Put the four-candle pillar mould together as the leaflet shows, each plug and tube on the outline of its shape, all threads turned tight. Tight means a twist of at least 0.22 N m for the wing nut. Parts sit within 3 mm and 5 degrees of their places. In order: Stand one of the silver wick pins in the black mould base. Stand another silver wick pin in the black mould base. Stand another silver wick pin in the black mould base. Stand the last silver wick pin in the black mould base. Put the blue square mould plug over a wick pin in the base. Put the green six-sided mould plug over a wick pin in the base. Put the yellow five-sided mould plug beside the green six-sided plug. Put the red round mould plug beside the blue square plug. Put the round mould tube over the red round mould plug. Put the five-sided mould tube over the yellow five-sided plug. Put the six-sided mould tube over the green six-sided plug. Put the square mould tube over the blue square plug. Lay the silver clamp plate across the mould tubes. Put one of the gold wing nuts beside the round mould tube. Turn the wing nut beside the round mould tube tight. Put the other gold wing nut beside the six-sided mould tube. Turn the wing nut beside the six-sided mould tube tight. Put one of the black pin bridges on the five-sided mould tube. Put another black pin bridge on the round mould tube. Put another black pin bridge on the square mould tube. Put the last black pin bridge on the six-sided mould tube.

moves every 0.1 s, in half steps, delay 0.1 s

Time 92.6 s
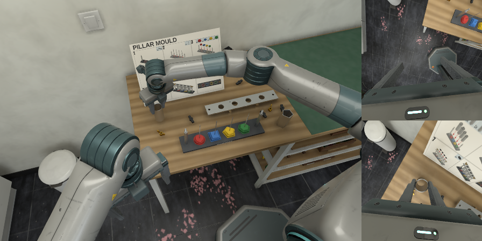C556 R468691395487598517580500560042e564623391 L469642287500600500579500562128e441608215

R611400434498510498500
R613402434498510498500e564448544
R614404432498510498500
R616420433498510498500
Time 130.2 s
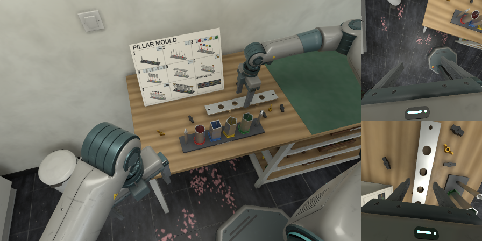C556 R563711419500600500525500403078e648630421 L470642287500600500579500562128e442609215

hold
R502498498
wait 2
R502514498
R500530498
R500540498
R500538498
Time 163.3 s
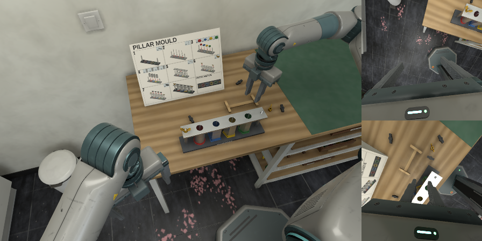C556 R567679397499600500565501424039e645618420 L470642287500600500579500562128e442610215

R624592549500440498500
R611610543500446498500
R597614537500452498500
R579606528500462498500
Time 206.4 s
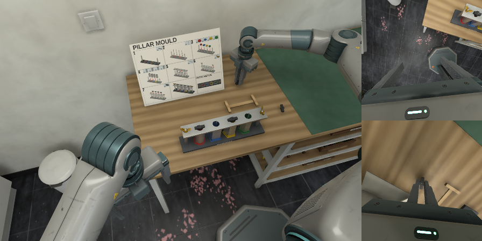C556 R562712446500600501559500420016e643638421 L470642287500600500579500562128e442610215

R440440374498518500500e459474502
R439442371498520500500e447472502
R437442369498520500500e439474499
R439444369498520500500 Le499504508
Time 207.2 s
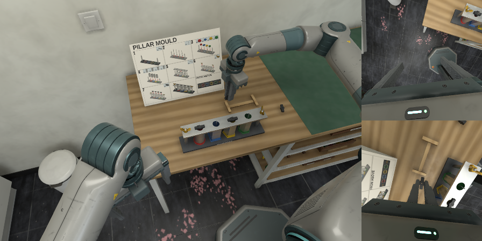C556 R541693405501600500540500408016e623629420 L470642287500600500579500562128e442610216

R442446374500520500500
R445452380498518500500
R453464396498516500500
R461476413498512500500
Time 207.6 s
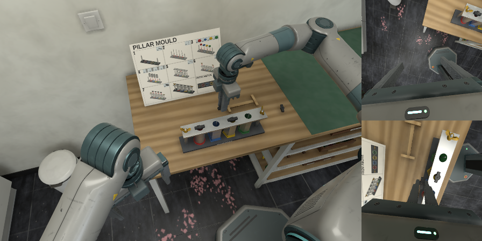C556 R532685384501600501530500405016e607623416 L469642287500600500579500562128e442610216

R471488437500510500500
R482494459
R491496476500504502500
hold
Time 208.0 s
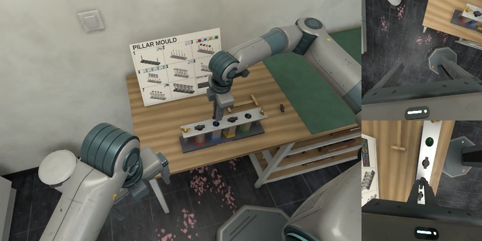C556 R527683374502600500525500403016e600622413 L469642287500600500579500562128e442610216

hold
hold
hold
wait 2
R504500501
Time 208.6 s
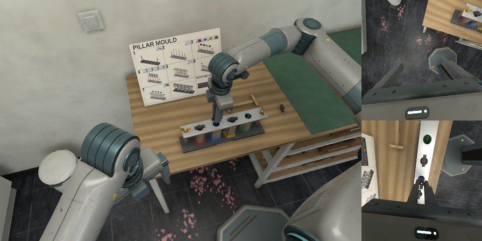C556 R526682373501600500524500403016e600622413 L469642287500600500579500562128e442610216

hold
R506500501
hold
R504498501
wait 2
R502512500
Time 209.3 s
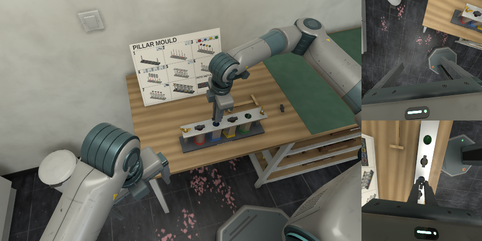C556 R526683373501600500524500403016e600622414 L469642287500600500579500562128e442610216

R502526502
R502540502
R502544500
R502540500
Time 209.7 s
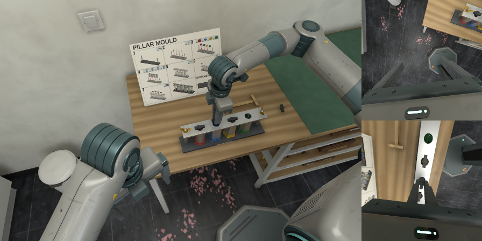C556 R526688374501600500524500403016e600626414 L469642287500600500579500562128e442610216

R502530498
R504518499
hold
hold
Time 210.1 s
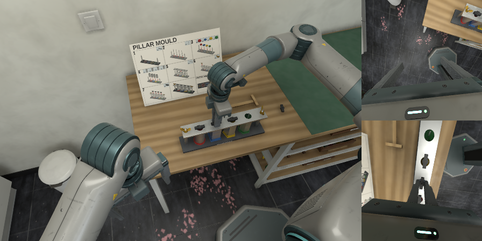C556 R526692374501600500524500403016e600628414 L469642287500600500579500562128e442610216

hold
R502498500500500500516
hold
hold
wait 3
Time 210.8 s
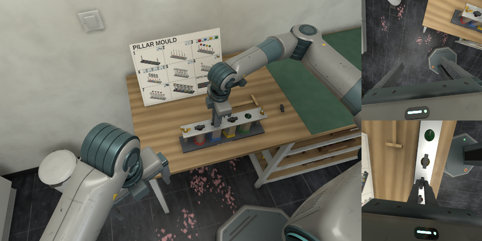C556 R526692374501600500524500403024e600628414 L469642287500600500579500562128e442610216

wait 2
R502496498
R504482499
R512462502500498500500
R538440514500486500500
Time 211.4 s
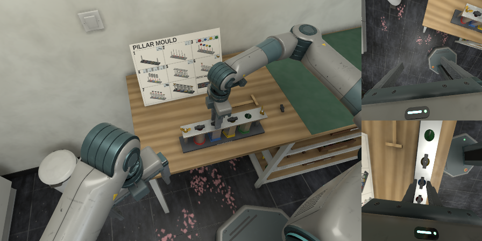C556 R526692374501600500524500403032e600628414 L469642287500600500579500562128e442610216

R570428529500472500500
R608442545500456500500
R637464555500444500503
R654486562500436500500e660502527
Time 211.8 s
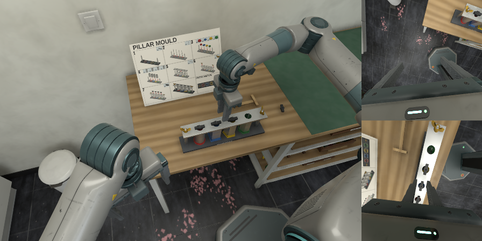C556 R538681379501600501540500408032e616622418 L469642287500600500579500562128e442610216

R658496563500434500500e671508518
R660500563498432500500
R661506561498434498500
R657526560498436498500
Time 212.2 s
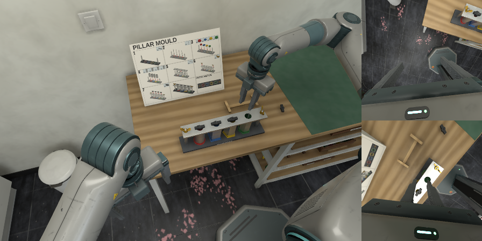C556 R563680390499600500571501430035e645624421 L470642287500600500579500562128e442610215

R649548559500438498503
R639574556500442498500
R630592552500444498503e646542456
R622604547500448500500e638538446
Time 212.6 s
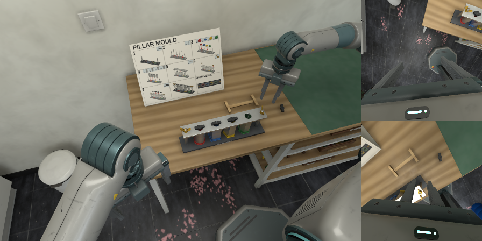C556 R587689400500600500591500458040e673632415 L470642287500600500579500562128e442610216

R613604544500452500500
R598594535500460500500
R581584529502466498500
R556562521502476498500
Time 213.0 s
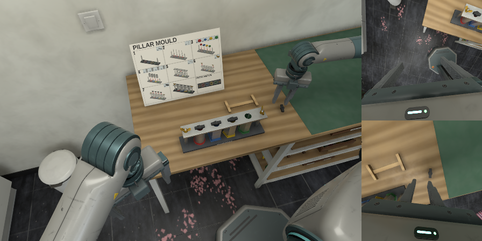C556 R603704406499600499598500481040e688636409 L470642287500600500579500562128e442610215

R534542513502484500500
R517522507500492500500
hold
R504502499
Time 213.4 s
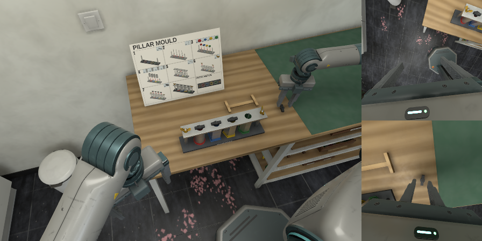C556 R610713410500600500600500492040e695638405 L470642287500600500579500562128e442610215

hold
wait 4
R498498498
hold
R498498498
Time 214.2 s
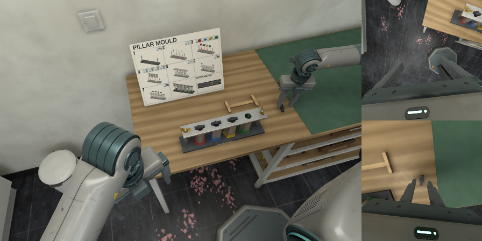C556 R611713409500600500600500492040e695638405 L470642287500600500579500562128e442610215

hold
hold
hold
R502512498
R502528500
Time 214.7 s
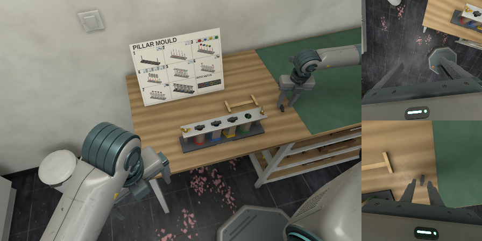C556 R610713409500600500600500492040e695638405 L470642287500600500579500562128e442610215

R502536500
R502532500
R502522498
R502510498502500500500
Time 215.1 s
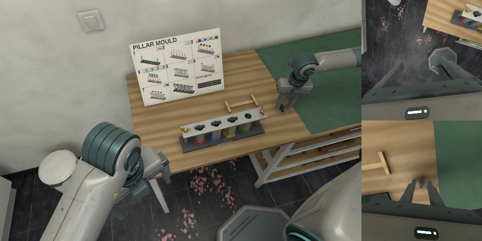C556 R611719410500600500600500492040e695640405 L470642287500600500579500562128e442610215

hold
hold
hold
R500498498500500500460
hold
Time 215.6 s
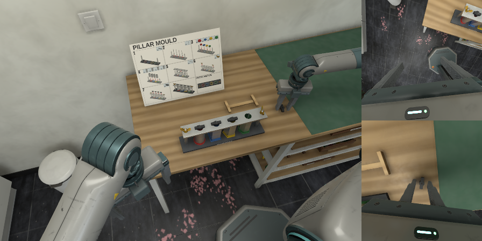C556 R611719410500600500600500492040e695640405 L470642287500600500579500562128e442610215

hold
hold
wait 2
R498482498500502500500
R493460495500506500500
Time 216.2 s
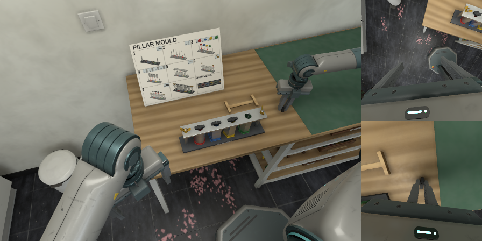C556 R611719409500600500600500492016e694640405 L470642287500600500579500562128e442610215

R476426486500518500500
R456398473500532500500
R431382461500548500500e429470542
R414376452500560500500e405460550 Le500504502
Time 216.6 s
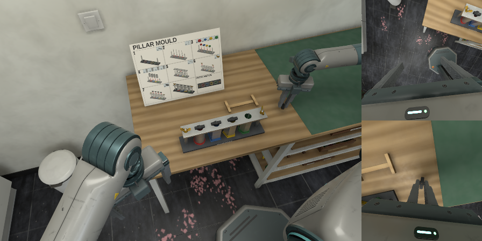C556 R606707407500600500598500481016e689637408 L470642287500600500579500562128e442610215

R405376447500568500500e386454555
R400380442500572500500e375448552 Le500500500
R394394437500578500500e363446546
R387414434500582500500
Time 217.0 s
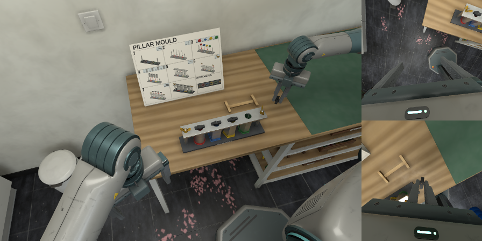C556 R592690400500600501587500450016e675631415 L470642287500600500579500562128e442610216

R385446434498584500500
R385472434500584500500
R398498442500576500500
R415512450500564502500
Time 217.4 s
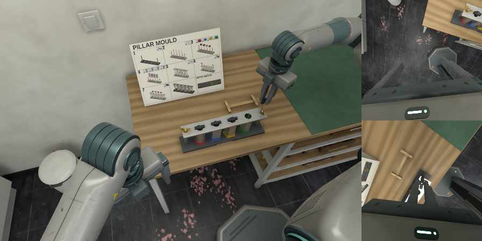C556 R571679388501600500550500413016e645623420 L470642287500600500579500562128e442610216

R441520465500546502500
R463520476500530502500
R482514487
hold
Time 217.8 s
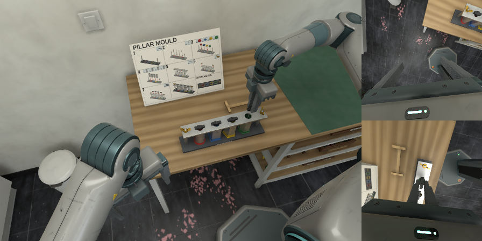C556 R561682382501600500526500403016e635624421 L469642287500600500579500562128e442610216

hold
hold
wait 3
R504498501
R506498501
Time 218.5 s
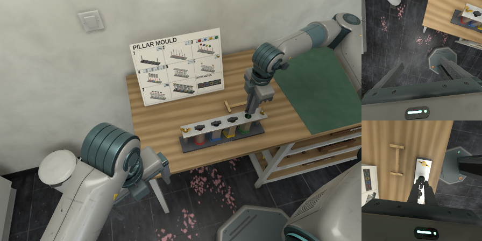C556 R560682382501600500525500403016e634624421 L470642287500600500579500562128e442610216

hold
hold
hold
hold
R502512500500502500500
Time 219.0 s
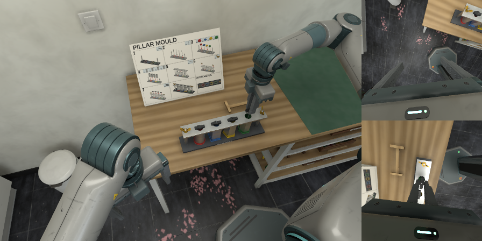C556 R560682382501600500525500403016e635624421 L470642287500600500579500562128e442610216

R500526500500504502500
R500542500e500520500
R502548498
R502542500
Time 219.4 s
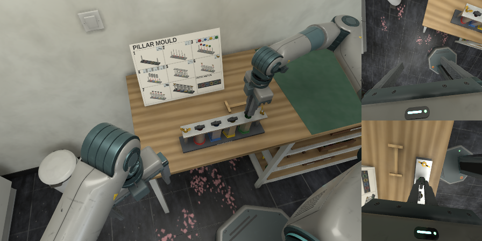C556 R560688382500600500523500403016e635627421 L470642287500600500579500562128e442610216

R502530498
R502516498
R504508499
hold
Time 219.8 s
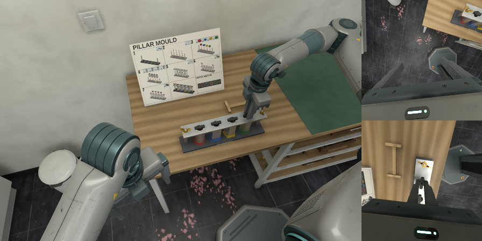C556 R560692382500600500523500403016e635629421 L470642287500600500579500562128e442610216

hold
hold
R502500498500500500516
hold
hold
